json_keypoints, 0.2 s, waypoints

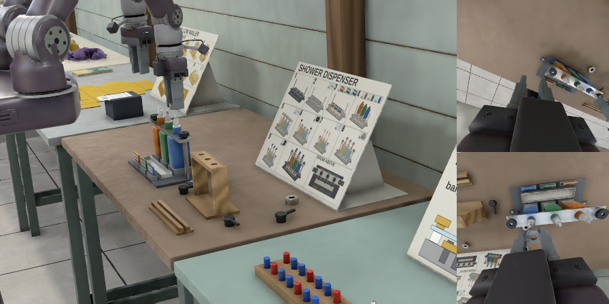R 417 33 196, 0 0 -100, -8 100 0, 30. L 405 293 252, 1 0 -100, 30 -95 0, 28. Base. Camera -170 -1814 615, 35 89 -28, 92 -38 -7
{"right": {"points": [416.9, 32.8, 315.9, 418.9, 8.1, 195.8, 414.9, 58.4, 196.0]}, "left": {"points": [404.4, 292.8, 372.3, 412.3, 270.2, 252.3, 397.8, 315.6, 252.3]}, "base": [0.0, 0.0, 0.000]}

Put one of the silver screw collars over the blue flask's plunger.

{"right": {"points": [415.8, 33.2, 316.1, 419.8, 23.9, 196.1, 413.4, 42.9, 196.1]}, "left": {"points": [404.1, 293.0, 372.3, 412.1, 270.5, 252.3, 397.5, 315.9, 252.3]}, "base": [-0.1, 0.0, 0.000]}
